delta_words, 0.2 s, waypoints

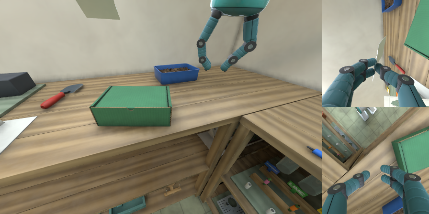R 133 60 275, -4 100 8, -94 -6 33, 22, tips 0 -20 145, 12 18 147, -12 19 147. L -128 -95 239, -33 39 86, 0 91 -41, 0, tips 0 6 145, 12 -6 147, -12 -8 146. Base. Head -21 34. Camera 250, 0 56 83, 100 0 0

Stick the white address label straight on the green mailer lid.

R open 1t500500500i500500500m500500500 Lt500491496i500508496m500508496 B503478511
